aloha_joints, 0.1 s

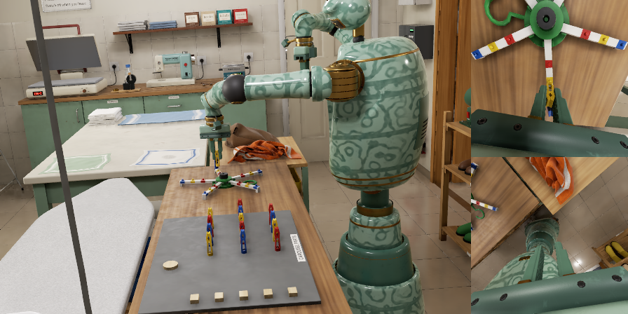R joints 131 45 -91 130 -92 113 -132, 299 -159 328, 0 0 -100, 0 -100 0, 21. L joints 96 19 -106 71 122 -89 9, 557 119 78, 0 1 -100, 93 37 0, 12. Torso joints 369. Base. Camera -371 1798 598, 44 -86 -27, -90 -44 -7
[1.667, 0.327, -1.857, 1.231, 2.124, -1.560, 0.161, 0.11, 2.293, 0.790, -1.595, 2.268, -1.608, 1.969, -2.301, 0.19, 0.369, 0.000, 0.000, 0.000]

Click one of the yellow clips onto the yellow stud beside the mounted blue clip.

[1.658, 0.328, -1.858, 1.227, 2.115, -1.554, 0.156, 0.00, 2.293, 0.790, -1.595, 2.268, -1.608, 1.968, -2.301, 0.19, 0.369, 0.000, 0.000, 0.000]
